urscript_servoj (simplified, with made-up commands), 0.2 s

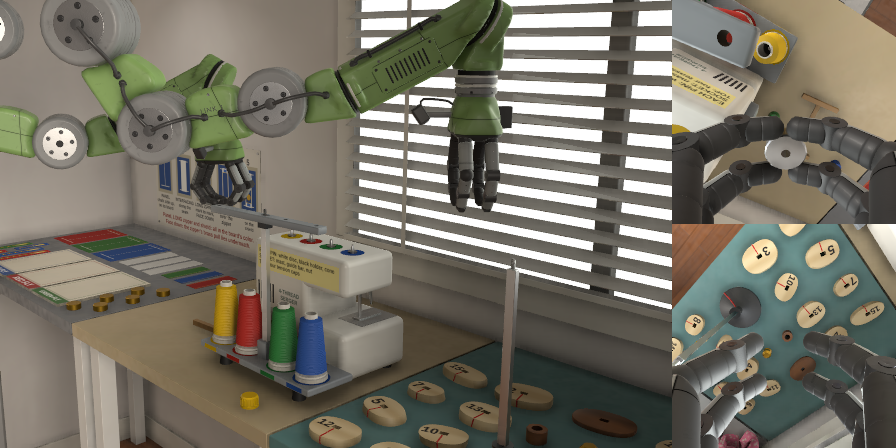R joints 45 33 58 28 105 165 11, 464 -587 391, 0 0 -100, 66 75 0, 30, tips 19 -23 147, 18 23 146, -18 23 146, -18 -23 146. L joints -28 -19 83 55 115 155 78, 443 3 293, 4 -3 -100, -44 90 -4, 1, tips 19 9 130, 18 -8 130, -18 -9 130, -18 11 131. Torso joints 848. Base. Camera -457 -1275 606, 67 71 -22, 73 -69 1
right: servoj([0.7932, 0.5694, 1.0159, 0.4824, 1.8323, 2.8747, 0.1869])
right: rq_move(195)
right: set_thumb([0.019, -0.023, 0.147])
right: set_index([0.018, 0.023, 0.146])
right: set_middle([-0.018, 0.023, 0.146])
right: set_ring([-0.018, -0.023, 0.146])
left: servoj([-0.4870, -0.3385, 1.4443, 0.9594, 2.0014, 2.7001, 1.3666])
left: rq_move(253)
left: set_thumb([0.019, 0.009, 0.130])
left: set_index([0.018, -0.008, 0.130])
left: set_middle([-0.018, -0.009, 0.130])
left: set_ring([-0.018, 0.011, 0.131])
set_torso([0.848])
set_base([0.000, 0.000, 0.0000])

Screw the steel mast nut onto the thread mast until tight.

right: servoj([0.7935, 0.5704, 1.0149, 0.4816, 1.8327, 2.8749, 0.1865])
right: set_middle([-0.018, 0.022, 0.146])
left: servoj([-0.6013, -0.1995, 1.4615, 0.8320, 1.9276, 2.7801, 1.6970])
left: rq_move(255)
left: set_thumb([0.019, 0.007, 0.129])
left: set_index([0.018, -0.002, 0.127])
left: set_middle([-0.018, -0.003, 0.127])
left: set_ring([-0.018, 0.003, 0.127])
set_base([0.000, 0.000, -0.0003])
